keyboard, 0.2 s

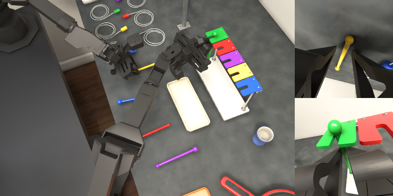R 159 688 528, 80 31 52, 54 1 -84, 7. L -107 815 519, 49 87 11, -34 6 94, 31. Camera 831, -7 90 43, 100 8 0

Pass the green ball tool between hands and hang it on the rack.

R> z12 L> d1 f1 w2 x31
